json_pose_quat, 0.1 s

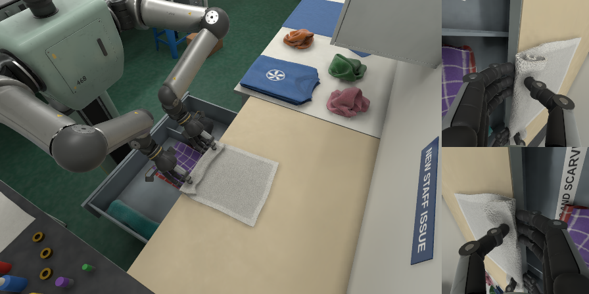R 478 -71 794, 66 2 -75, -75 2 -66, 11, tips 0 -19 144, 23 11 146, 0 10 146, -23 11 146. L 478 104 793, 65 -1 -76, 76 1 65, 17, tips 0 23 145, 23 -12 146, 0 -11 146, -23 -10 146. Base. Camera 832 -359 1592, -32 49 -81, 87 49 -4
{"right": {"position": [0.478, -0.071, 0.794], "rotation": [0.259, -0.658, 0.666, -0.239], "gripper": 0.011, "thumb": [0.000, -0.019, 0.144], "index": [0.023, 0.011, 0.146], "middle": [0.000, 0.010, 0.146], "ring": [-0.023, 0.011, 0.146]}, "left": {"position": [0.478, 0.104, 0.793], "rotation": [0.250, 0.663, 0.664, 0.239], "gripper": 0.017, "thumb": [0.000, 0.023, 0.145], "index": [0.023, -0.012, 0.146], "middle": [0.000, -0.011, 0.146], "ring": [-0.023, -0.010, 0.146]}, "base": [0.000, 0.000, 0.000]}

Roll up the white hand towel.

{"right": {"gripper": 0.008, "thumb": [0.000, -0.015, 0.145], "index": [0.023, 0.010, 0.146], "middle": [0.000, 0.010, 0.147], "ring": [-0.023, 0.010, 0.146]}, "left": {"position": [0.478, 0.105, 0.793], "rotation": [0.250, 0.663, 0.663, 0.240], "gripper": 0.000, "thumb": [0.000, 0.017, 0.145], "index": [0.023, -0.010, 0.146], "middle": [0.000, -0.011, 0.147]}}
